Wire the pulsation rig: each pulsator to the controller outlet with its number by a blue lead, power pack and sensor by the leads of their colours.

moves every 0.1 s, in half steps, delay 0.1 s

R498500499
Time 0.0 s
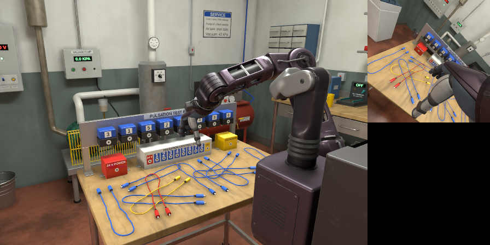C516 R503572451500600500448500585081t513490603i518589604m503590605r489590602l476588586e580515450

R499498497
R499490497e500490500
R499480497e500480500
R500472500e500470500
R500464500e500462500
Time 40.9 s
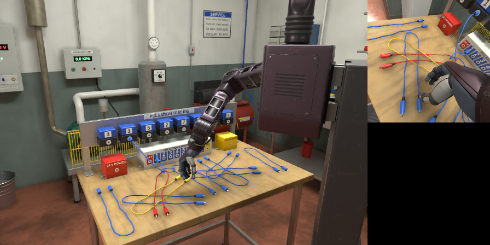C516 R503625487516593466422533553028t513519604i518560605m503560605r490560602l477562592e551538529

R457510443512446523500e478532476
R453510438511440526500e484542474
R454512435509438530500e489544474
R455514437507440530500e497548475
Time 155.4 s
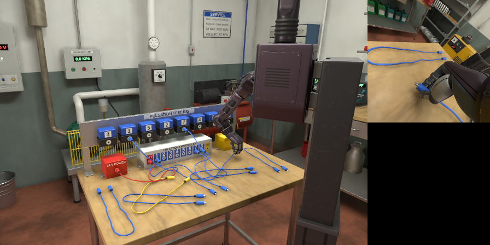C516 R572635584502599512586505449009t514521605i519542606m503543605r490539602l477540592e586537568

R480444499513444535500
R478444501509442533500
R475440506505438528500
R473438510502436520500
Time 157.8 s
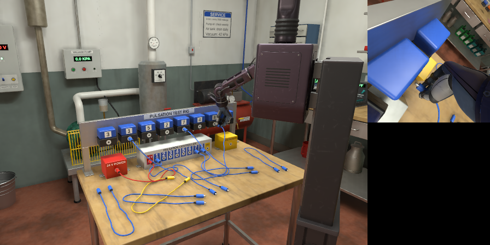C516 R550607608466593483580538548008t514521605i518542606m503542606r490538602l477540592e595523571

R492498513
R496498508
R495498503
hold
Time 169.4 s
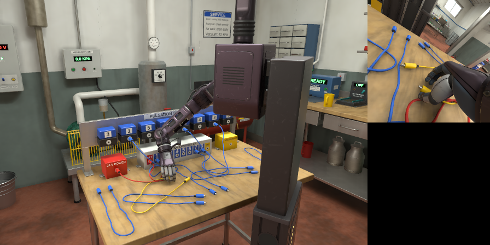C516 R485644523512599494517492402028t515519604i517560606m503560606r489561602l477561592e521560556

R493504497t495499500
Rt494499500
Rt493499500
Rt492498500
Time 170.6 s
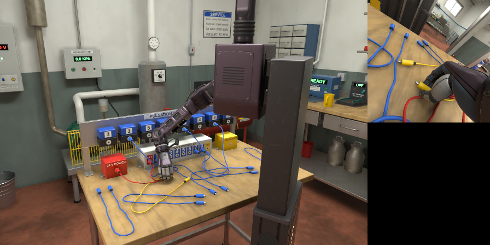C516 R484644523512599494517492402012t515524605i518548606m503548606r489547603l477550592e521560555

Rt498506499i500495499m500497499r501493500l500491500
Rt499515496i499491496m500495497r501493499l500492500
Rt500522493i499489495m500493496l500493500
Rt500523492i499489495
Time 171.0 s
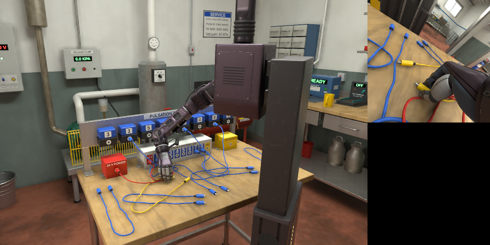C516 R484644523512599494517492402009t515523605i517544606m503545605r490541603l476541592e521560555

Rr500497499
Rt500523493m501494498
Ri500488495
Rt500524492m501493497r501497499
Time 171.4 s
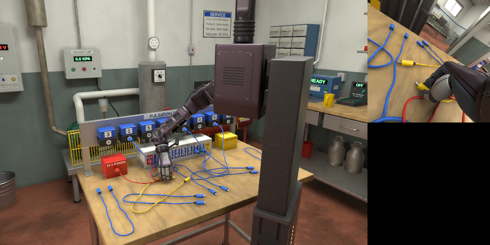C516 R484644523512599494517492402008t515523605i518544606m503544606r489540603l477540592e521560555

hold
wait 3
R502502499
R502498499
R502492499
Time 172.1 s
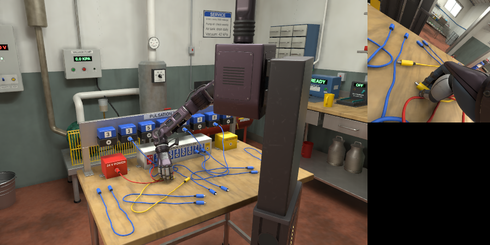C516 R484644523512599494517492402008t515523605i520544606m503544606r490540603l477540592e521560556

R502480499
R500470497
R499474498
R499484498
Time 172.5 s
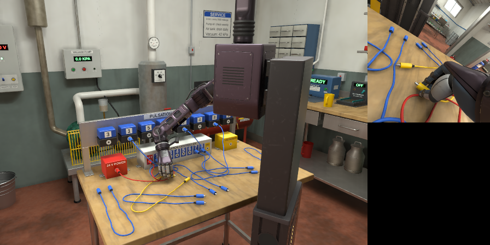C516 R484640523512599494517492402008t515523605i520544606m503544606r490540603l477540592e522557559

R502492499
hold
hold
hold
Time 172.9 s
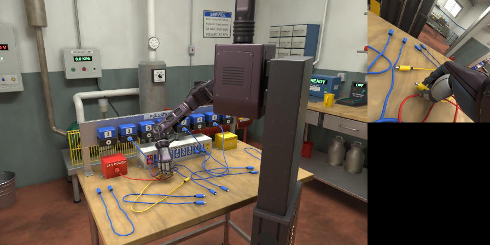C516 R484639523512599494517492402008t515523605i520544606m503544606r490540603l477540592e522557559

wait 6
R504496499503498500500
R513494501506494501500
R535486507512486503500
R558478512521476505500
R586470520527464507500
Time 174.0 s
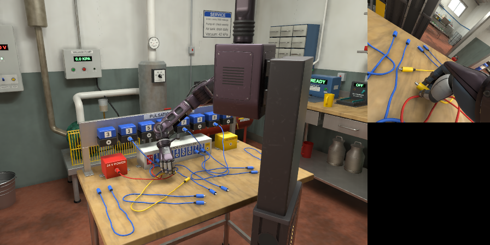C516 R489637525510599501525499403008t515523605i520544606m503544606r490540603l477540592e525551565

R603464524534456510500
R611460528535452514500
R613460530532448517500e557452542
R608464534525442514500e577476536
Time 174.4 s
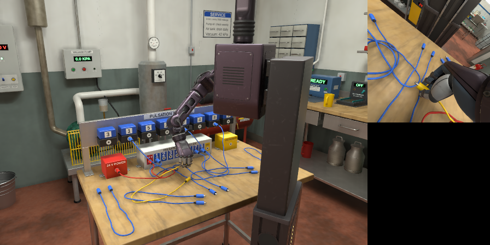C516 R510629532496596526553524419008t515523605i520544606m503544606r490540603l477540592e534539575

R597470539518438512500e584488528
R580478543510432507500e572482522
R570482546505428504500
R565484549504424502500e577478514
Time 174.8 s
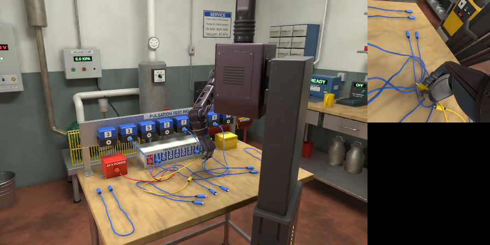C516 R528623541474592529581537454008t515523605i520544606m503544606r490540603l477540592e551535580

R561486550504424499500e584480511
R561486550503426498500e601482504
R560488550502426499500e619482494
R555496549503430500500e622484484
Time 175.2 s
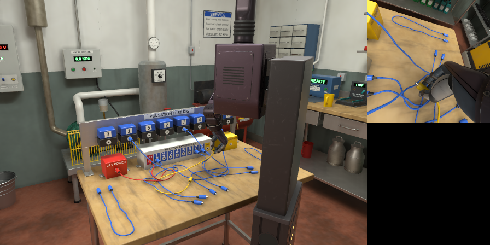C516 R541620551462592513592538504008t515523605i520544606m503544606r490540603l477540592e572531581

R545508549503436500500e600488478
R528530549503452500500e559498482
R509552547502466499500e520510493
R491562546500482500500e487524499
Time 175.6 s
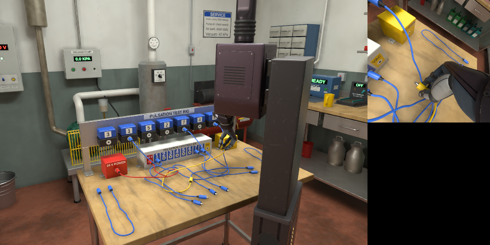C516 R549626563459591497582538543008t515523605i520544606m503544606r490540603l477540592e585531578

R481560543500494500500e472528503
R478542535
R483522527
R489508515
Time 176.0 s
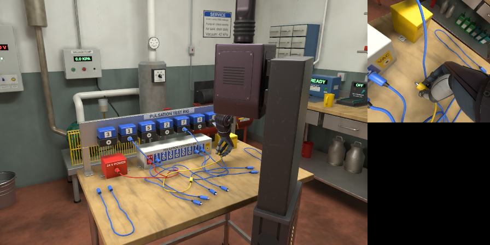C516 R546635570460591495581538545008t515523605i520544606m503544606r490540603l477540592e580535578

R493502507
R497500502
hold
hold
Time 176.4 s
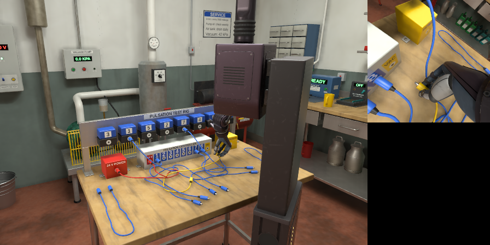C516 R545636572459591495581538545008t515523605i520544606m503544606r490540603l477540592e580535579

R498498504500498500500
R494500512
R487500527500496500500
R481500538500494497500
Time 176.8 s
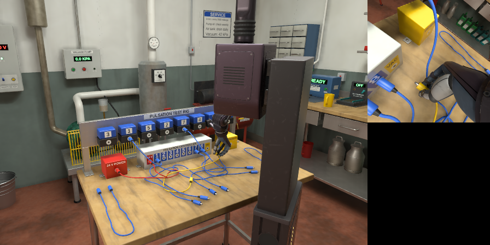C516 R543636575460591495580538546008t515523605i520544606m503544606r490539603l477540592e579535579

R478500545500494497500
R478500545499496498500
R482500537500496500500
R485500530
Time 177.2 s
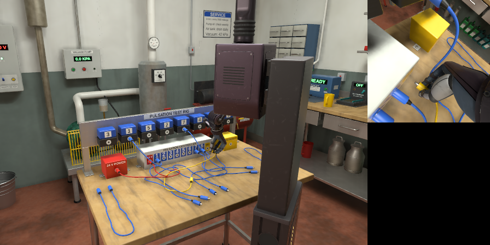C516 R539637584461592493579538549008t515523605i520544606m503544606r490539603l477540592e577534579

R489500523
R490500514
R493498507
R496498505
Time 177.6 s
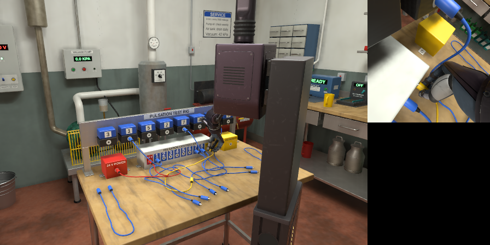C516 R538637588461592493579537549008t515523605i520544606m503544606r490539603l477540592e576535580

R496500505
hold
hold
hold
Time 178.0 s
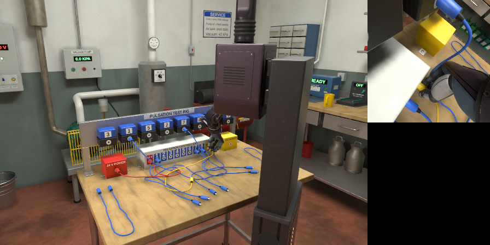C516 R538637588461592493579538549008t515523605i520544606m503544606r490539603l477540592e575535580

Rt501535486i496482492m501490496r501496498
Rt503543477i495477488m501487493r501495497
R496498505
R496498508t504544476i497476487
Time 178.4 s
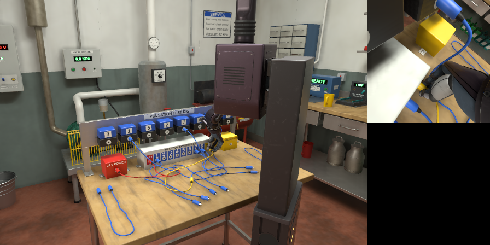C516 R537637588461592493578538549007t515524605i518544606m504543606r490539602l477540592e575535580

R493500510
R491500511
R489500513
R488500514
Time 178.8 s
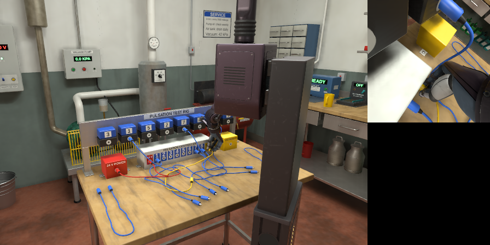C516 R537636589461592493579538549007t515524605i518544606m504543606r489539602l477540592e575535580

R488498514
R488498514
R488500514
R489500515
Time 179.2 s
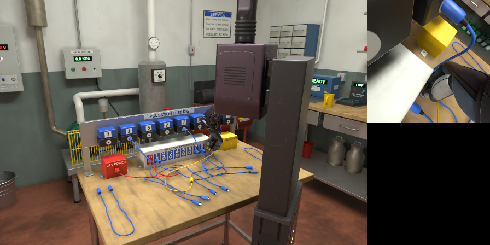C516 R537636590461592492579537549007t513524605i518544606m504544606r489539602l477540592e574535580

R489500515
R490500514
R494502509
R498500501
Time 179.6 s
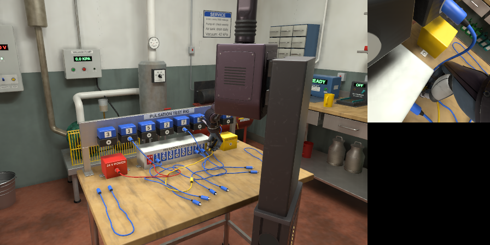C516 R537636590461592492578538549007t513524605i517544606m504543606r489539602l477540592e575535580

R501500494
R503500490
R503500490
hold
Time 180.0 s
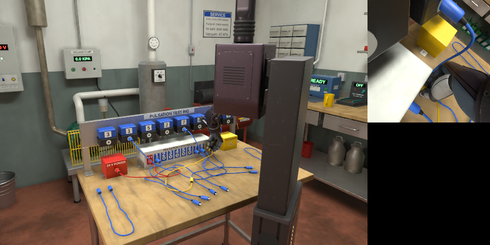C516 R537636589460592493578538549007t515524605i518544606m504543606r489539602l477540592e576535580

R503500493
R503500493499500498500
hold
hold
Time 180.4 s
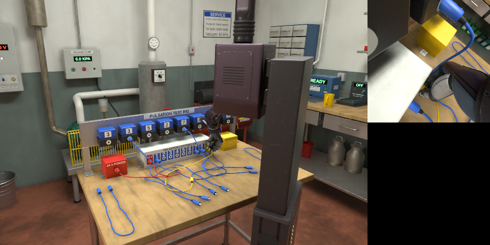C516 R537636589461592493578537549007t516524605i518544606m504543606r490538602l477540592e575535580

R500498497500500500500
hold
hold
hold
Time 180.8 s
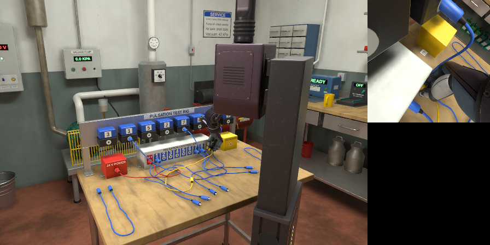C516 R537636589461592493578537549007t516524605i518544606m504543606r490538602l477540592e576535580

R499498498
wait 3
Rt503543477i497475487m501486493
Rt502539480i498479489m500490494r501499499l500503500
Rt499522492i499494497m500501498r499507501l498511501
R500500497t498501498i500511500m501512499r499516501l499518501
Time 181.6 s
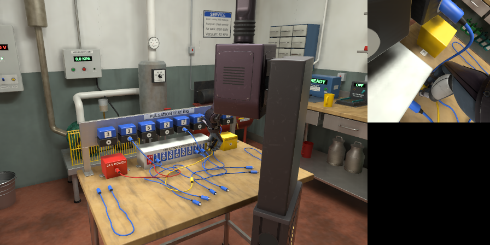C516 R536636589461592493578538549008t515525605i518546606m501544606r490540602l476543592e575535580

Rt497494499i500512499m502515500r499517501l500519500
Rt498492499i500514498m501513499r501511500l502512499
Rt498492500i500509499m501507500r501508499
Rt499497500i500503500m501502500
